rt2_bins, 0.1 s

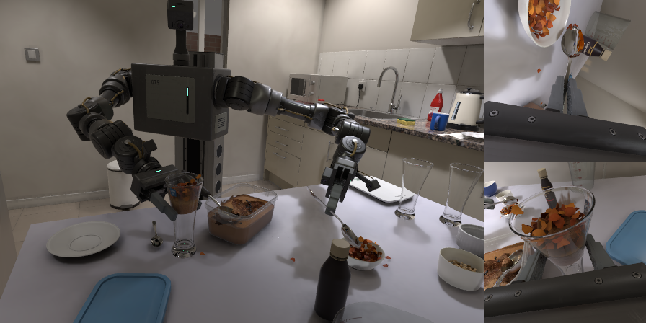R 604 339 112, 28 88 -38, 95 -30 0, 60. L 450 640 111, 89 -12 -45, 46 9 88, 7. Camera 1111 634 404, -91 -30 -29, -33 94 6

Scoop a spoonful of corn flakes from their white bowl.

0 128 128 128 128 128 128 138 128 128 127 128 128 129 255
